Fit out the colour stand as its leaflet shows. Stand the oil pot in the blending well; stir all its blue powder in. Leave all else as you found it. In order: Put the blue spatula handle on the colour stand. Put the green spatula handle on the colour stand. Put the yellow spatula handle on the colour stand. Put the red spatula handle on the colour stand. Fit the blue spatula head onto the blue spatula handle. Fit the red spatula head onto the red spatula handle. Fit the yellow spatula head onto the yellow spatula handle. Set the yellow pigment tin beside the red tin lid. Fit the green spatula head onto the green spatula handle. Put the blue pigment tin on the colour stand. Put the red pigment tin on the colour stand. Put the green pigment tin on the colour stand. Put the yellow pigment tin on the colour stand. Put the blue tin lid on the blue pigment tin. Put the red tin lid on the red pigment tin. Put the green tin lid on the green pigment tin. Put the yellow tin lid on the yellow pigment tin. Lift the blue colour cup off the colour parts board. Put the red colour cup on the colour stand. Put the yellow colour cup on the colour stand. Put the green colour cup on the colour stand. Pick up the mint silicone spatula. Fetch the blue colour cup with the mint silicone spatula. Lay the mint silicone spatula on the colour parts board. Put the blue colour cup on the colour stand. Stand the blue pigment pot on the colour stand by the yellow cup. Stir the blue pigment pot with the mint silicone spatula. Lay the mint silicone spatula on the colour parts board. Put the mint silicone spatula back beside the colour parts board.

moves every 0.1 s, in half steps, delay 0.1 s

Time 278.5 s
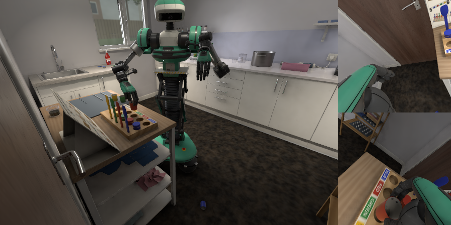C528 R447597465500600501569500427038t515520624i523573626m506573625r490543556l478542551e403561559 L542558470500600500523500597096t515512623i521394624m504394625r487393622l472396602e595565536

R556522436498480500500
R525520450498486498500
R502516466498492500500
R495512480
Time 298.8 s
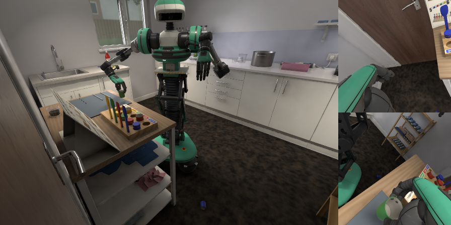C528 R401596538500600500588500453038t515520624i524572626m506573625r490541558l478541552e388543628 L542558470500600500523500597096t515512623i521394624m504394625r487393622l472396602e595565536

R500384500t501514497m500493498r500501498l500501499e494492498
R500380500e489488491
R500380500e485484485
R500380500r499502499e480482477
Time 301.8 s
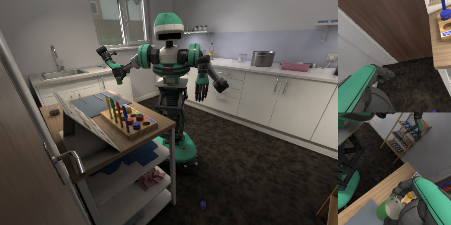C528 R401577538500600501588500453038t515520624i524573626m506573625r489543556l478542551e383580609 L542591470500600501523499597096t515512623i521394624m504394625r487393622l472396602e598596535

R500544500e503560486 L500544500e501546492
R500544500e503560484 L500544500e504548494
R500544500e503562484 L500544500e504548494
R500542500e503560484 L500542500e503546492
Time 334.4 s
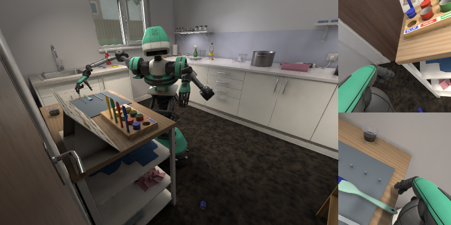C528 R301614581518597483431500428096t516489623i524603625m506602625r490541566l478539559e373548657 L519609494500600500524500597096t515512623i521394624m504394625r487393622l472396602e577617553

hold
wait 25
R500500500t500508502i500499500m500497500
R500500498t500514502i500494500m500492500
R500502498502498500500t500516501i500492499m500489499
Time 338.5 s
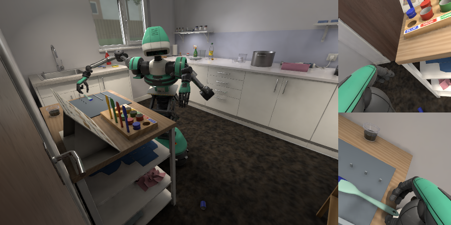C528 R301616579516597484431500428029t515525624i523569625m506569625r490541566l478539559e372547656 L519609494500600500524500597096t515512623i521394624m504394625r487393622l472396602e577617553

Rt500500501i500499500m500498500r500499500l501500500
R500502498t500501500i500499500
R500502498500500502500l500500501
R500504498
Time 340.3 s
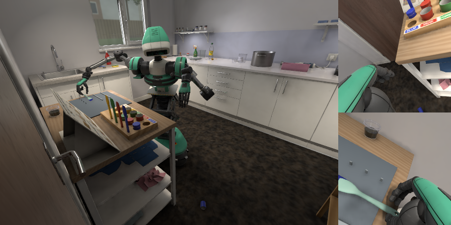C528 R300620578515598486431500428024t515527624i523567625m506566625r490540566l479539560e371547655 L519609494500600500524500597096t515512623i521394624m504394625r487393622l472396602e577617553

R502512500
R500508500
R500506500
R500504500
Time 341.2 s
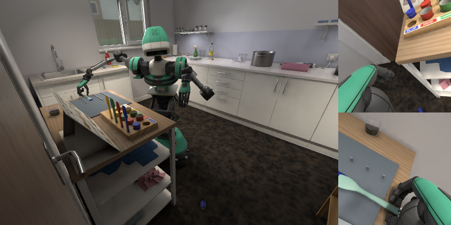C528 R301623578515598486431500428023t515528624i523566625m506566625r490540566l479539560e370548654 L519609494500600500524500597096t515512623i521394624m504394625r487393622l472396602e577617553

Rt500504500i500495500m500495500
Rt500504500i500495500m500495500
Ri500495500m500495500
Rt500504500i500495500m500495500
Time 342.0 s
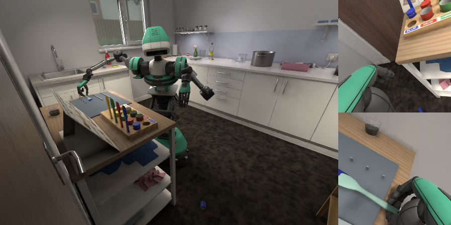C528 R300622578515598486431500428011t516533624i524559625m507559625r490540565l479539559e370548654 L519609494500600500524500597096t515512623i521394624m504394625r487393622l472396602e577617553

Rt502519493r500500497
Ri498490497m499490496r500500497l501501498
Ri499490497r500500497l500500498
Rr500500497l500500498
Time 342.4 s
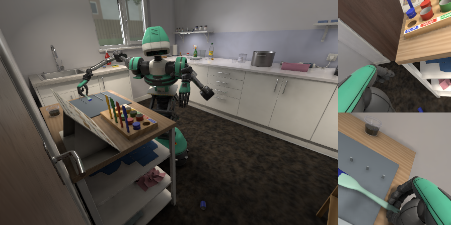C528 R301623578515598486431500428009t516534624i523559625m506558625r490540562l479540556e370548654 L519609494500600500524500597096t515512623i521394624m504394625r487393622l472396602e577617553

Rt501519493m500490495r500500497l500500498
hold
Rr500501497l500501498
hold
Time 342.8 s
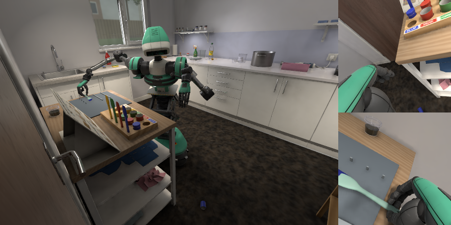C528 R300622578515598486431500428009t516534624i524558625m506558625r490540558l479540553e370548654 L519609494500600500524500597096t515512623i521394624m504394625r487393622l472396602e577617553

hold
R500488500r500501499l500501498 L500504498500498500500e506496504
R502476500 L500512496498496500500e515490509
R508462493 L503532490498492500500e523488521
R513454485r499501499 L505548488500488500500e516498529
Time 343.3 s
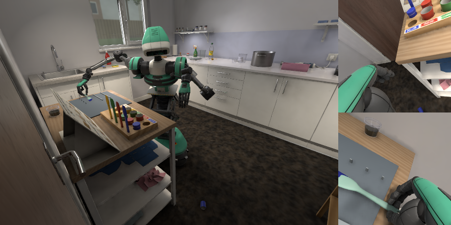C528 R301620578515598486431500428009t516534624i524558625m506558625r490541557l478541551e371547655 L519611493500600500522500598096t515512623i521394624m504394625r487393622l472396602e580615555

R522452463498494500500 L505558486500484500500e506508532
R526460442498490500500 L505560488500484500500
R531472426498488500500 L507564489500482500500
R531478422498488500500 L509562491500480500500
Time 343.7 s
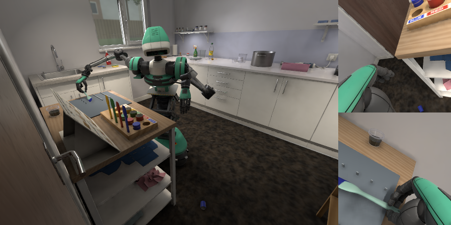C528 R305611569515598486434500425006t516536623i523555624m506559626r490542556l478542551e371543653 L520623490500600500512500599096t515512623i521394624m504394625r487393622l472396602e580617561

R535480420498486502500t500516495i499495498m500488495r500501500e480488469 L510564493500478500500
R535482422498486502500 L512564495498478500500
R537482423498486502500 L512566497498476500500
R539482423498486500500m498487493 L514566497500474500500
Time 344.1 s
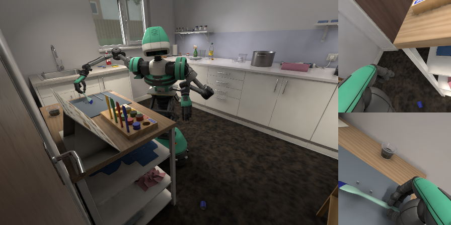C528 R312607553516598487441498419005t517537623i523555624m507559626r490543556l478542551e366542646 L522636489500600500497500600096t515512623i521394624m504394625r487393622l472396602e579621568

R541482425498486502500 L516568503502474500500
R543484427498486502500t498515494i499494498m498485492 L519572509502472500500
R545484427496486502500t501510496i499494498m500497499 L525576518502468500500
R545484427496484500500t499493503i501503502m501505504r500497510l501497509 L530578528504464500500
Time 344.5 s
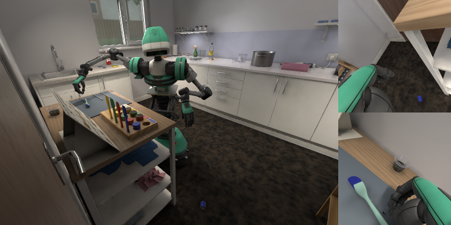C528 R321604539516598487450497414000t516545621i523553624m505549621r490543556l478542551e362542640 L525650490500600501477499597096t515512623i521394624m504394625r487393622l472396602e577624575

R536486441498488500500t499496503i501500502m501502504 L528564528504470502500
R520492469498494500500t499498502i500499501 L515534517502484500500
Rt500502501i500495500m500498501
Rt500504499i499497499m500498499
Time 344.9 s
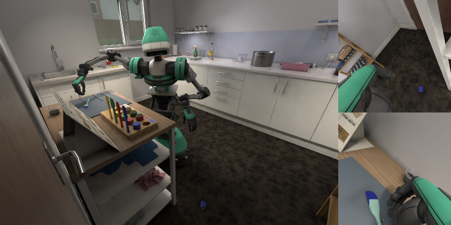C528 R327602529516598487456495410000t515541624i524553626m506552625r490540566l479538559e359544636 L530661494499600503461497592096t515512623i521394624m504394625r487393622l472396602e575626581

R500500500t501512496i499494498m500494497r500501498l500501498 L500500500500500500500
Rt502520492i497490496m499490495r500500497l501500497 Lm500503500
Rt502519492l501500497 Li498500500m500520498r500513502l500503502
Rr500500497l501501497 Li496500500m500547483r500540494l502524507
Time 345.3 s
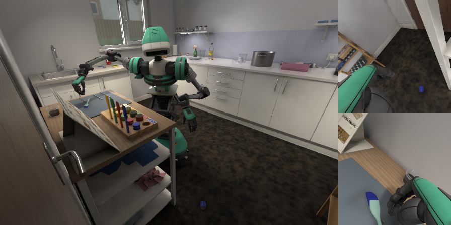C528 R327602529516598486456495410000t515544623i523551625m506550625r490540564l479539558e359544636 L530661494499600503461497592096t515512623i521394624m504395625r487393622l472396602e575626581

Rr500500497l501500497 Li495500500m502557459r502562468l506556494
Rt502516492i499491496m500493496 Li496500500m502541454r503553450l507562465
Ri499492496r500500497l500500498 Lm502517466r502526453l505540454
Rl500500498 Lr501505473l502511463
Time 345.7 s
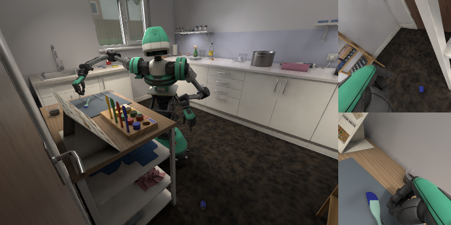C528 R327602529516598486456495410000t515545623i524550625m505549624r490540561l480539554e359544636 L530661494499600503461497592072t515512623i516395624m506455583r490459584l478459586e575626581

Rt501515493i498493497r500501497 Lm500500495r500500490l500500487
R500498500t501514493l500500499 L500498500t500499500i500505501m500500498r500500496l500499494
R499486492t501508496i499497499m500497498r500500499 L500488500500506500500t500494501i500511501
R499470478502500500500t500493500i500507501m500509501r500500503l500500503 L500472500500516500500t500488502i500516499
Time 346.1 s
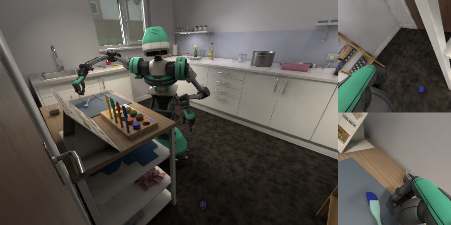C528 R327602529516598486456495410000t515547622i525550625m504549624r490541558l479539553e359544636 L530660494499600503462497592069t515511623i515398625m506456574r490460567l478461561e575625581

R497456454498494500500t499478501i501518501m501520502 L498452500498530500500t500486500i500514494
R498448432492488497500t499476502i501519501m501522502r500500507l500500506 L496434500498540500500t500487495i500513486
R501442418484478493500i501515500m501515501 L492422501500546500500t500489491i501512484
R504436412475466490500t500492501i499507500m501506500 L486414499500550500500t500488484i501510489
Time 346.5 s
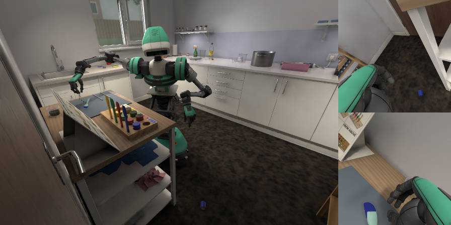C528 R327593518519597484461493408026t514527623i526567626m505568626r490540563l479539557e353552627 L529650494500600502483498598043t515495622i516418615m506456574r490460566l478461560e582620579

R519430417471460488500i498502500r500500502l500500502 L482412497498554500500t501490486i501510495e530462472
R533426426469458486500 L478412493498554502500t501488490e528464464
R548420439467458488500 L473414492498554502500t501489496i500505500
R557418446467458488500 L469416492500554502500t501493499i501505500
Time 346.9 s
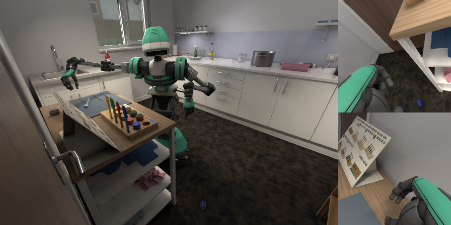C528 R332578502533590473485477404034t514522624i524571626m506571626r490540566l478539560e347573609 L525633494500600501519499598023t517481607i517429607m506456574r490460566l478461560e587612572

R565418458469458488500t501501500i499499499m501499499 L463418490500554502500t500494500i500502500
R572420465469458486500 L459420487500554502500t500498499i501506498m500500499r500500499l501500499
R577424477469458486500 L453422485498554502500t499503500i500502500m500500501r500500501l501500500
R581426489469458486500 L451424485498554502500t500499500m500500501r500500501
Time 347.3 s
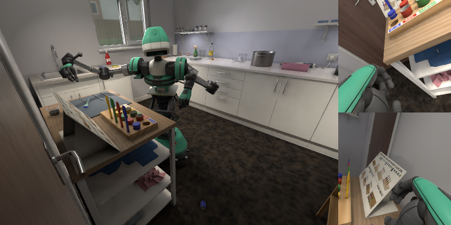C528 R346561494550580466510456411032t515523624i523570625m507570625r490540566l478539560e349580593 L518617491501600501554499584014t517474606i517434607m506456574r490460565l479461559e590603558

R589432506469458486500e510514465 L449422485498542502500t500498500i500503500m500500501r500500501e485458419
R592442520469458486500e507518482 L445418484500528502500t501489497i502510496m500500497r500500497l500500498e464474410
R590480528469458486500 L443416484500514502500t501498500i500499500m501500500r500500499l500500501e448486405
R582524529469456486500 L445418484i499497501m500500501l500500501
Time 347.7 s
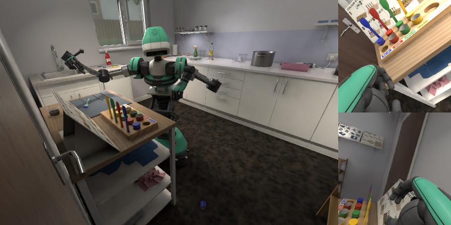C528 R365548496566567467529437428032t515523624i523570625m507570625r490540566l478539560e351584588 L507601488501600500574500567007t517470605i518440606m506457573r490460565l479461559e584596540

R561568520471458486500 L455432487m500500502r500500502l500500501
R537592510473460486500 L469444492r500500501
R516592503479468489500 L484466497
R508574499486478493500
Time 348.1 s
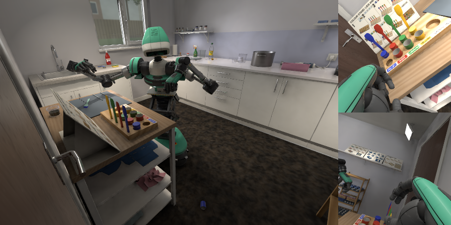C528 R376561500580555475539421452032t515523624i523570625m507570625r490540566l478539560e356598586 L499588486500600500575500566012t518472606i517434608m506457574r490460566l478461560e575593529

R504546500
hold
R500504502500498500500
L500498500
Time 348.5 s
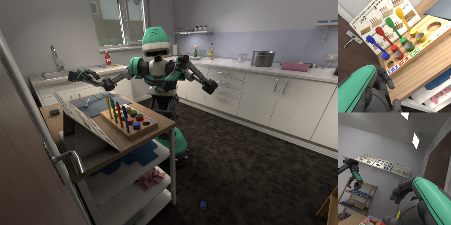C528 R377569500583552478540418459032t515523624i523570625m507570625r490540566l478539560e357601585 L499587486500600500575500567012t518472606i517434608m506457574r490460566l478461560e575593529

hold
B500500499
B500500492
B500500481
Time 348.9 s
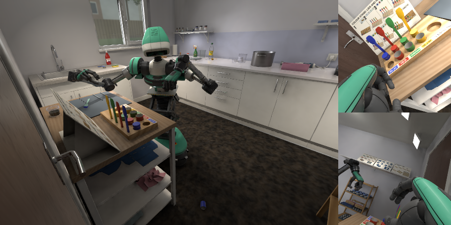C528 R377569500583552478540418459032t515523624i523570625m507570625r490540566l478539560e357601585 L499587485500600500575500566012t518472606i517434608m506457574r490460566l478461560e574593528

B500500468
B500500457
R498500500 B500500446
B500500437
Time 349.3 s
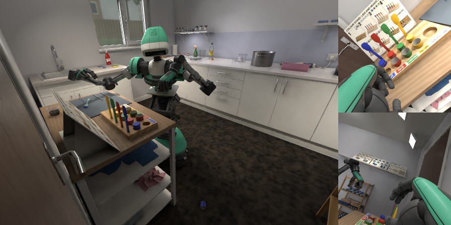C528 R366569510580552471536418455032t515523624i523570625m507570625r490540566l478539560e355601599 L486587484500600500581500559012t518472606i517434608m506457574r490460566l478461560e564593518

B500500429
B500500423
B500500419
B500500416
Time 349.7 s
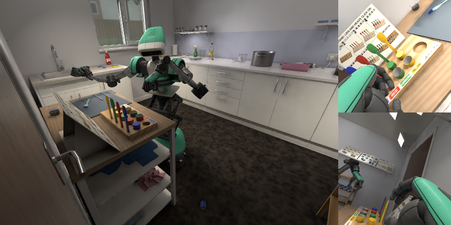C528 R348569535573552455526418449032t515523624i523570625m507570625r490540566l478539560e355601625 L461587485500600500591500541012t518472606i517434608m506457574r490460566l478461560e543593502

B500500416
B500500418
B500500422
B500500427
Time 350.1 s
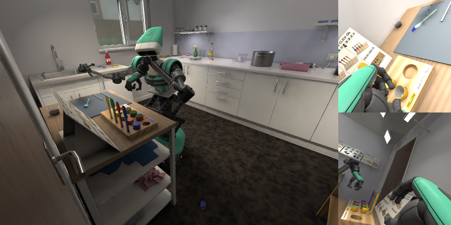C528 R334569567561552439514418444032t515523624i523570625m507570625r490540566l478539560e362601653 L432587493500600500598500519012t518472606i517434608m506457574r490460566l478461560e516593490

B500500435
B500500445
B500500455
B500500466
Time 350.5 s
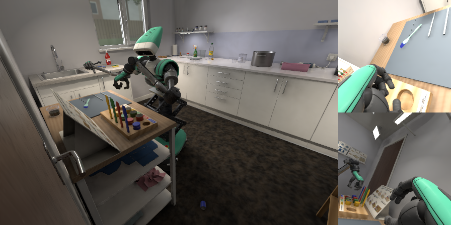C528 R329569593549551430504418443032t515523624i523570625m507570625r490540566l478539560e370601671 L413587502500600500600500502012t518472606i517434608m506457574r490460566l478461560e496593485

B500500479
hold
hold
hold
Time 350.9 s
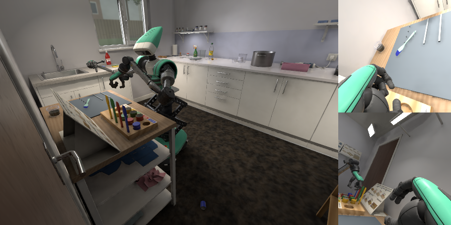C528 R328569601545552427501418443032t515523624i523570625m507570625r490540566l478539560e373601675 L407587506500600500600500497012t518472606i517434608m506457574r490460566l478461560e492593485

hold
hold
L483500509500498500500
L461502517500496500500
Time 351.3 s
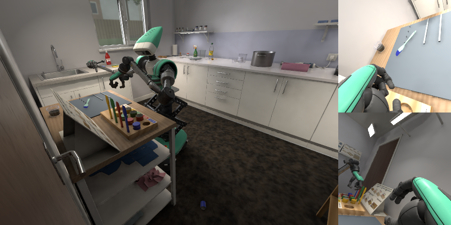C528 R329569600545552427501418443032t515523624i523570625m507570625r490540566l478539560e373601675 L406587506500600500600500497012t518472606i517434608m506457574r490460566l478461560e491593485

L436510528500492500500
L420520535500490500500
L408530540500488500500
L403534542500486500500
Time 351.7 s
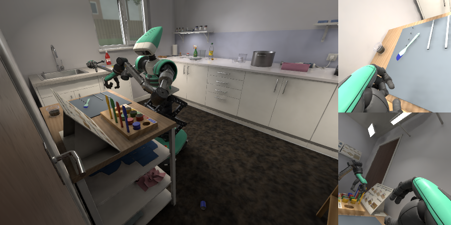C528 R328569600545552427501418443032t515523624i523570625m507570625r490540566l478539560e373601675 L391591512501600500600499503012t518472606i517434608m506457574r490460566l478461560e476594487

L401536545500486502500
L401536545500488502500
L401538545500488502500
L401540545500486502500
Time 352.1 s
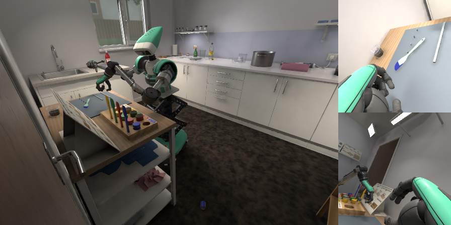C528 R328569600545552427501418442032t515523624i523570625m507570625r490540566l478539560e373601675 L371598521501600501599499512012t518472606i517434608m506457574r490460566l478461560e460595494

L401540545498486502500
L403540544498486502500
L403540544500488502500
L403542544500488502500
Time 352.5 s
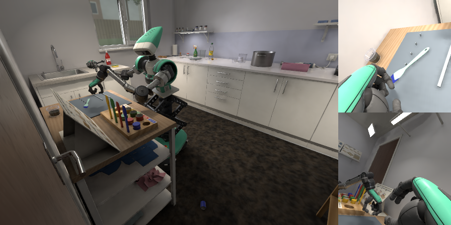C528 R328569600545552427501418442032t515523624i523570625m507570625r490540566l478539560e373601675 L352607530501600500598499521012t518472606i517434608m506457574r490460566l478461560e445595505

L407542542500488502500
L416542538500488502500
L438536528500490502500
L461526519
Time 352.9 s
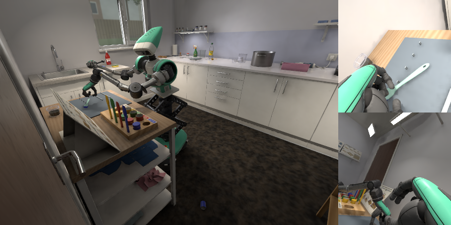C528 R328569600545552427501418443032t515523624i523570625m507570625r490540566l478539560e373601675 L335615537501600500596499528012t518472606i517434608m506457574r490460566l478461560e434592517

L479516509
L488510503498498502500
L494506502
hold
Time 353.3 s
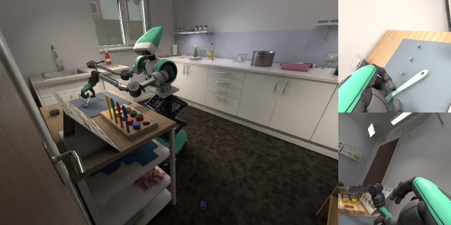C528 R328569600545552427501418443032t515523624i523570625m507570625r490540566l478539560e373601675 L332617538501600500595500530012t518472606i517434608m506457574r490460566l478461560e432592520

hold
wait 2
L492502495
L481506491
L477512491502500502500
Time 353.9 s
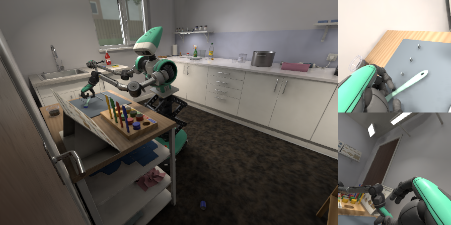C528 R328569600545552427501418443032t515523624i523570625m507570625r490540566l478539560e373601675 L330618538500600500595500530012t518472606i517434608m506457574r490460566l478461560e432591521

L480518493
L488526495
L494530496500498500500
L498528498
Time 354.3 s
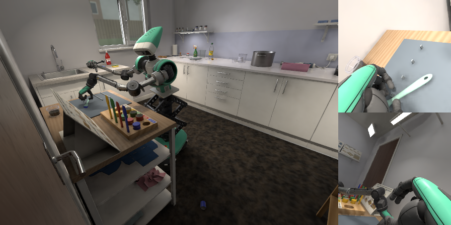C528 R328569600545552427501418443032t515523624i523570625m507570625r490540566l478539560e373601675 L327622536500600501595500530012t518472606i517434608m506457574r490460566l478461560e431592523

L498522500
L500514502
L500510502
hold
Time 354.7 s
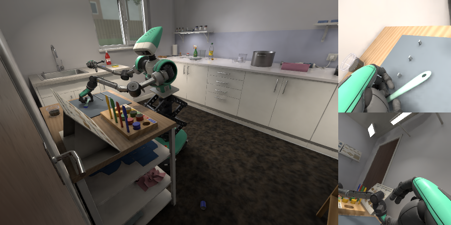C528 R328569600545552427501418443032t515523624i523570625m507570625r490540566l478539560e373601675 L327626536500600501595500531012t518472606i517434608m506457574r490460566l478461560e431594523

hold
L502500500
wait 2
Lt500495500i501505500
hold
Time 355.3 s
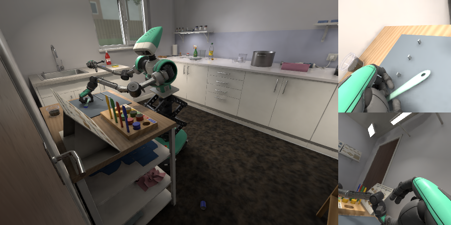C528 R328569600545552427501418443032t515523624i523570625m507570625r490540566l478539560e373601675 L327627536500600501595500531011t518472606i517435607m506457574r490460566l478461560e431594523

hold
Li500505500
L500500500t500499500
Lt500499500i500504500
L500502500t500497500i501505500
